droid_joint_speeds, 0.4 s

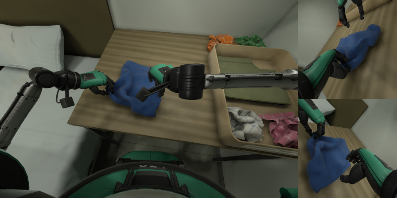R joints 85 45 -94 136 30 -73 75, 405 -12 880, 12 5 -99, 91 40 14, 57, tips 15 11 125, 21 83 126, 4 83 126, -13 84 122, -28 86 109. L joints -3 44 2 128 66 -67 -28, 406 197 823, 8 -10 -99, -61 78 -13, 2, tips 16 -44 121, 22 -61 126, 5 -61 126, -12 -53 122, -27 -54 109. Torso joints 221. Base. Head 2 52. Camera 138 3 1253, 49 3 -87, 4 -100 -1

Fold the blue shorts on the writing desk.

[0.01, -0.02, 0.03, -0.11, 0.05, 0.06, -0.06, 0.41, 0.000, 0.000, 0.000, 0.000, 0.000, 0.000, 0.000, 0.000, 0.000, 0.000, 0.000, 0.000, 0.000, 0.000, 0.000, 0.14, 0.00, -0.07, -0.11, 0.02, -0.02, -0.02, 1.00, 0.000, 0.000, 0.000, 0.000, 0.000, 0.000, 0.000, 0.000, 0.000, 0.000, 0.000, 0.000, 0.000, 0.000, 0.000, 0.000, -0.032, -0.006, 0.000, 0.00, 0.00]
